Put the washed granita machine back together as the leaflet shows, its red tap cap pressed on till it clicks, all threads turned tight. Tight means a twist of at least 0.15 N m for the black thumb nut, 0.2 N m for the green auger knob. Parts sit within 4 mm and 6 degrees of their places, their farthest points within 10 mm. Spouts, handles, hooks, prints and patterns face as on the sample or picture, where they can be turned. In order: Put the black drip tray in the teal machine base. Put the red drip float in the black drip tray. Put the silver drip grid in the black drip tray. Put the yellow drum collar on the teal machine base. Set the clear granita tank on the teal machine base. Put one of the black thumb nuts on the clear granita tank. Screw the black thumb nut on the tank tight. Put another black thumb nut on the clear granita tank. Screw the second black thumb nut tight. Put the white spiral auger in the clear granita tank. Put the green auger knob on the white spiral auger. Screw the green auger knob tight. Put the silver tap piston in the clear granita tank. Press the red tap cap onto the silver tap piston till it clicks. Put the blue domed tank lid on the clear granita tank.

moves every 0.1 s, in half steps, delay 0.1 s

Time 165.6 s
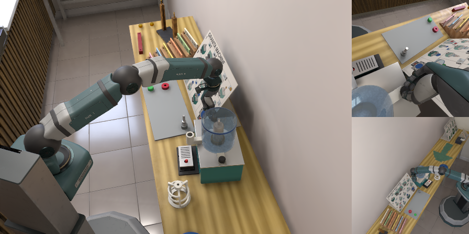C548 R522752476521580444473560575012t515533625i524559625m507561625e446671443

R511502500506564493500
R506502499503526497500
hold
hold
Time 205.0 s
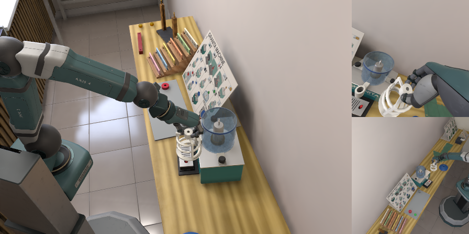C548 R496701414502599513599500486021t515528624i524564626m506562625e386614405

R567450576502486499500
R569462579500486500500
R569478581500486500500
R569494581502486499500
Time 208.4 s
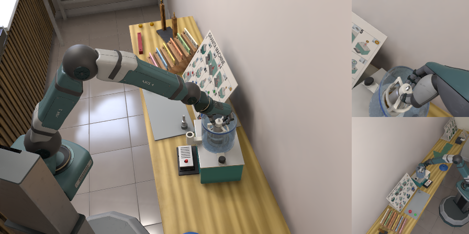C548 R525729445500599512600499508022t516527624i524564626m506562625e425630416

R498502496518524501500
R498502494522528500500i499494498
R498502494525532498500
R496502495527532497500i499493498
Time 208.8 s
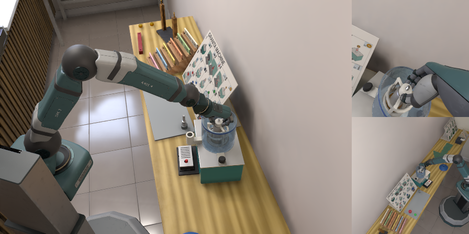C548 R525729445502597523600500493022t516526624i524564626m507562625e424629416

R496502495528530495500t502510498m500498499
R497502497525528493500t501508498
R497502497521520493500t501507498i498494498
R497502499513512495500t501507499m500498500
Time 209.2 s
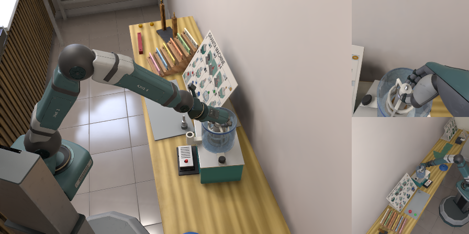C548 R525729445513590541595500470022t516527624i524564625m507563625e422628415

R500502500506506498500
Rt501505499i500496499m500499500
Rt500502500i500499500
R498502501500500500500t500499500i500501500m500501500
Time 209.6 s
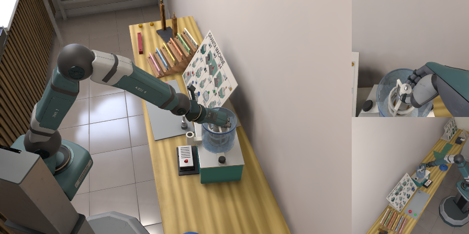C548 R525729445516588544594500466023t516526624i524564625m507563625e422628414

Rt500497500i500503500m500504500
Rt500495500i500505500m500506500
R501500502t499491500i500510500m500512500
Rt499490500i500508500m500509500
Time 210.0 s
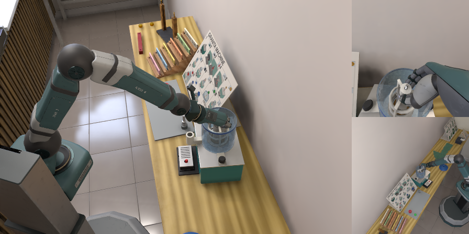C548 R524730445516588544594500466033t516522624i524570626m507569625e422628415

Ri500505500
Rt499500500i500501500
Rt500503500
Rt500504500
hold
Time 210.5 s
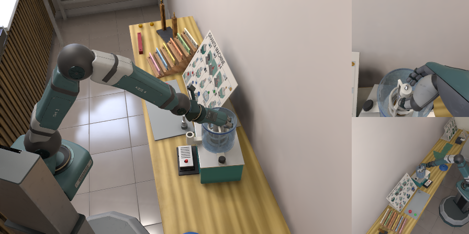C548 R524730445516588544594500466043t515517624i524575626m507575625e422628415

hold
R500496500
R500488500
R500472500
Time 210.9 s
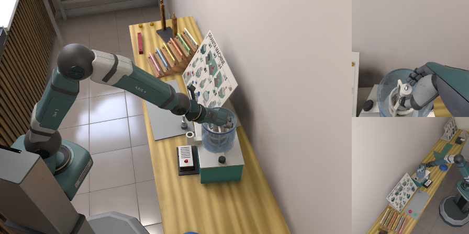C548 R524729445516588544594500466041t515519624i524575626m507575625e422627414

R499458503t500498500i500501500m500502500
R488442518498494501500
R475440539496488502500
R455458569494480501500i500501500
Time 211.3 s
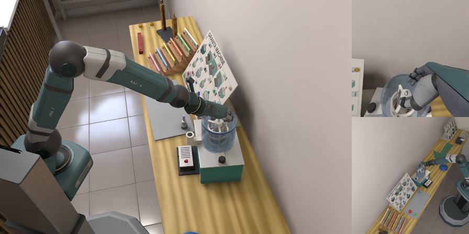C548 R522718449514589544595500470044t515518624i524576626m507576625e415624414

R440486593492472501500
R430512610490466502500
R428526617488464503500t500501500i500499500m500499500
R426536618490464502500t500505499i500497499m500497499
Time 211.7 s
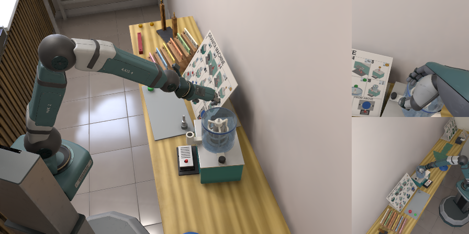C548 R508719469504592539600499492044t515517624i524576626m507576625e410622419

R426542618489464500500t500507499i500496499
R424546617491462499500t500504500i500498500
R426548616491462499500t500499500i500501500m500501500
R426552616491464499500t500495501i500503501m500502501
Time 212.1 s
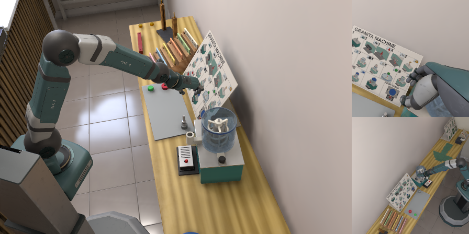C548 R495727488496594533599499515036t515523624i524573625m507574624e411624425

R426554616491464499500
R425558615492464497500i500502500
R425560615492464497500
R427560614494466496500t500499500
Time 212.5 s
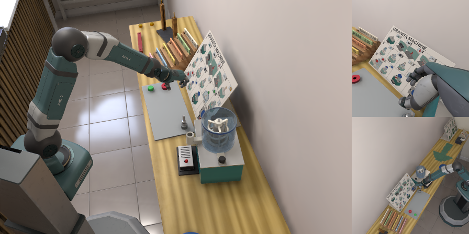C548 R478739513489597523591500542043t515518625i524576625m507576625e412630440

R426562612494466496500
R427564609494468496500
R428568607494468496500
R431568603496470495500
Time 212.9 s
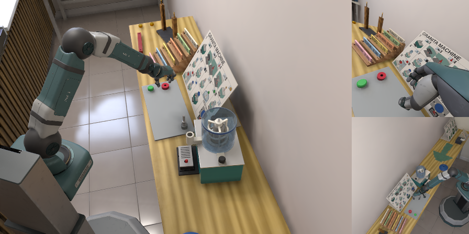C548 R464752535487598515578500562044t515518624i524576625m507576625e413641455

R432570601496472495500
R434572595496472495500
R440574589498474494500
R451568573498480496500
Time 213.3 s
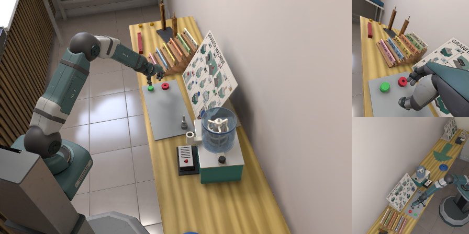C548 R452765552488599510566501575044t515517624i524576625m507576625e411651466

R464558552498486496500
R478542531
R489528515502496499500
R496514506
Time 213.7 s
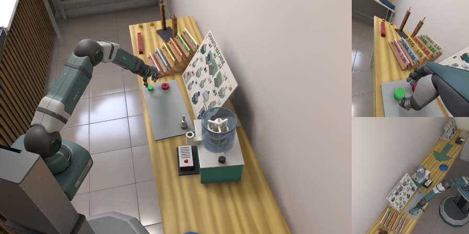C548 R446776561489599507559501581044t515517624i524576625m507576625e410663474

hold
hold
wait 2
R499512498
R497526499
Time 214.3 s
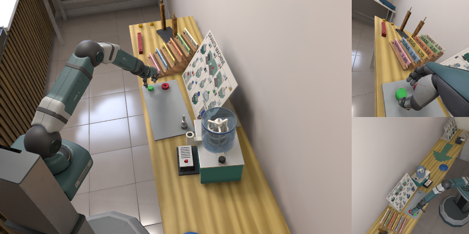C548 R446777562489599508559500581044t515517624i524576625m507576625e410664475

R497536499
R498534501
R500526500
R500516500
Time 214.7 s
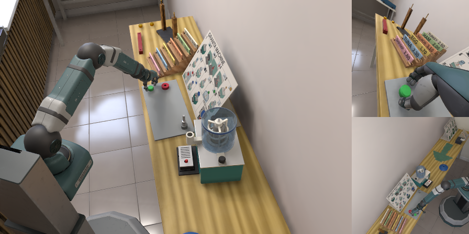C548 R445783562489599508559500581044t515517624i524576625m507576625e410669477

hold
hold
hold
Rt500505500i500495500m500495500
hold
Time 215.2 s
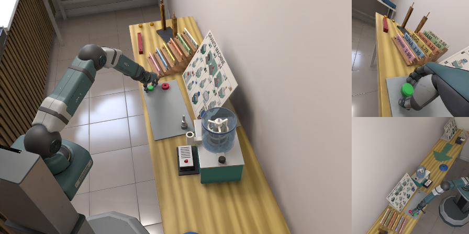C548 R445785562489599508559500581043t515518624i524576625m507575625e410670477

Rt500505500m500495500
Rt500505500i500496500m500495500
Rt500504500i500496500m500495500
Rt500504500i500496500m500495500
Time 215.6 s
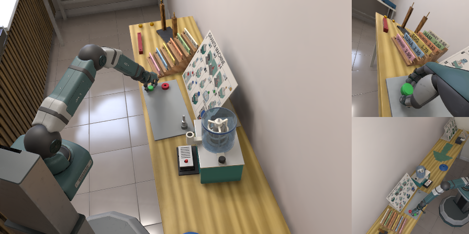C548 R445785562489599508559500581032t515523625i524570625m507569626e410670477

Rt500500499i500496500m500499500
Ri500496500
Rt500504499i500499500m500497499
Rt501510498i499498499m499495498
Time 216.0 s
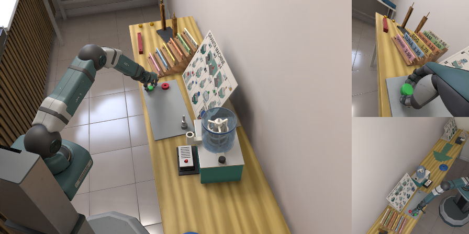C548 R445785562489599508559500581030t515523624i524567625m507568626e410670477

Rt501512498m499494498
Ri499497499
hold
Ri500496499
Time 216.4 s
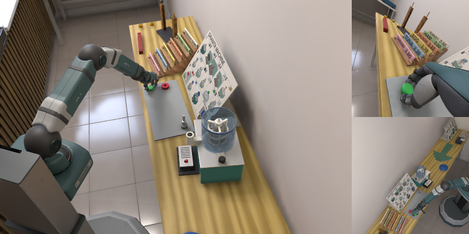C548 R445785562489599508559500581027t516526624i523568625m506567625e410670477

hold
Rt500510498
hold
R500498500i499496499m500494498
R500492500t500511498i499495499
R502482499
R501466497
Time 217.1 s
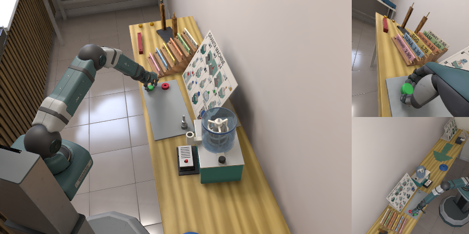C548 R445784562489599508559500581027t515526624i523567625m506567625e410669477

R507450491500502500500
R517436478500504500500t500512497
R528428458500508500500m500493498
R540422440500510500500
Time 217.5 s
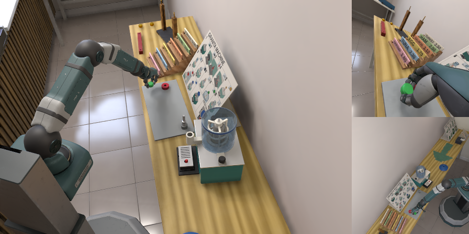C548 R447775560490599508560500580027t515526624i523567625m506567625e410662474

R549422427498514501500t500513497i500494499
R558426417498516501500
R562430411498518501500
R566432405500518500500
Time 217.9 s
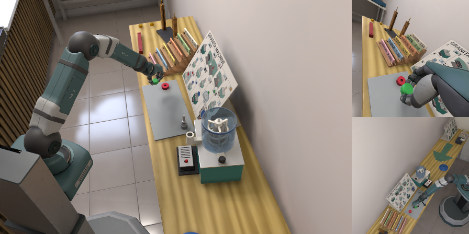C548 R456760545490599509567500574026t515526624i524567625m506567626e411647463

R569434401500520500500
R572438398498522501500
R574440397498522501500
R574442393498522501500
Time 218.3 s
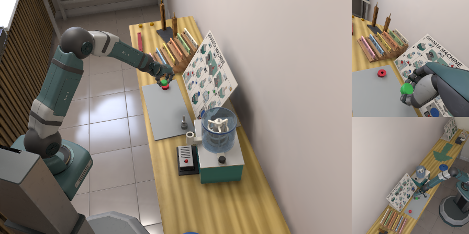C548 R470746526492599511577500564026t515526624i524567625m506567626e412635449

R575444390500524500500
R577448389500524500500
R577450391500524500500
R577452389498524501500
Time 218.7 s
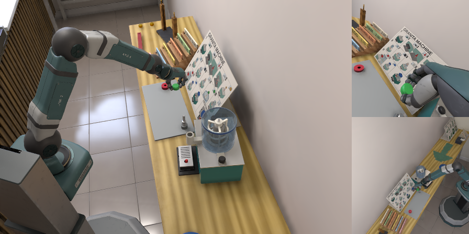C548 R484734504494599512587499550026t515526624i524567625m506567626e412628436

R577452389498526501500
R578456386500526500500
R578458386499526498500
R578462386499524498500
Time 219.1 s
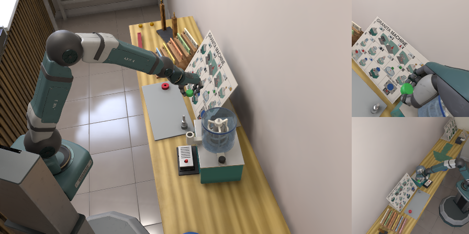C548 R500725482495599513594500533026t515526624i524567625m506567626e412624426

R578466386500524500500
R577472385498526501500
R572482393498522501500
R560496411499518498500
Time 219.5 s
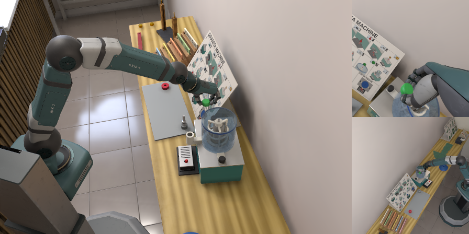C548 R515718460498599514599500516026t515526624i524567625m506567626e415624419

R541508437499512498500
R522514465
R510512483500502500500
R504508494500502500500
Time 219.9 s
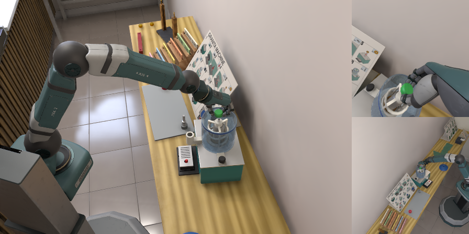C548 R524718447499599513600500507026t515526624i524567625m506567626e420626415

R501502497
hold
hold
hold
R500506500497496499500
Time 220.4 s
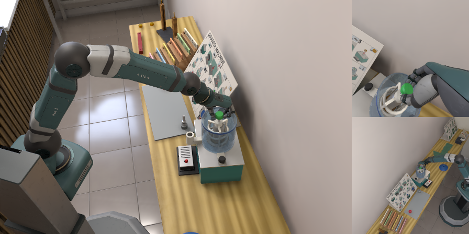C548 R525719446499599513600500506026t515526624i524567625m506567626e420627415

R499512498496494500500
R497518499
R499518498497498499500
R500514500
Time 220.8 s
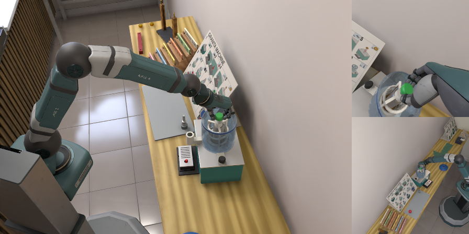C548 R525722446499599511600500509026t515526624i524567625m506567626e421627416

R500510500500500500500
Rt501512497i498494498
hold
hold
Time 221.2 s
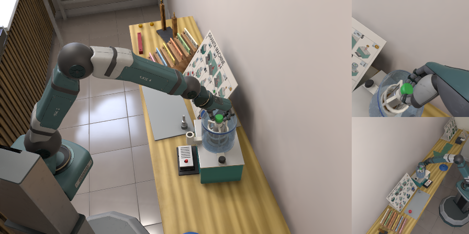C548 R525723446500599511600499509026t515526624i524567625m506567626e422628416

R500504500
R500508500t501509498i500495499m500495498
Rt500503500i500498500m500498500
Rt500499500i500501500m500502500
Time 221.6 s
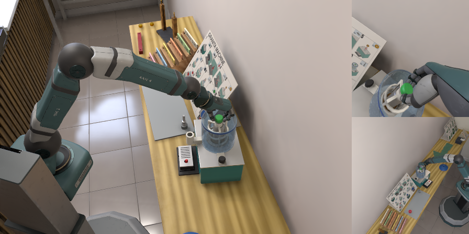C548 R525724446500599511600499509026t516526624i523567625m506566625e422628416

R499500498t500497500i500503500m500504500
Rt500495500i500505500m500506500
Rt500494500i500507500m500508500
Rt500496500i500504500m500505500
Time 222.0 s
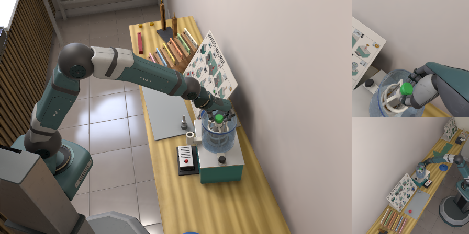C548 R525724446500599511600499509036t516521625i524572625m506572626e422628416

hold
hold
hold
R503498503496490491500
R508494508492482482500
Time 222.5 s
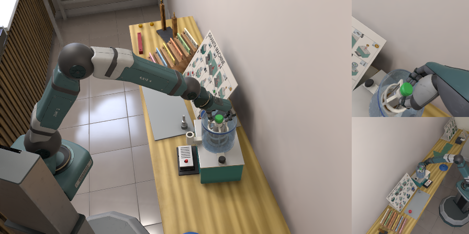C548 R525724446500599511600499509040t515519624i524574625m506575625e422628416

R508492509488480477500
R508494508488482477500
R506496504494488485500t500501500
R503498501498496494500
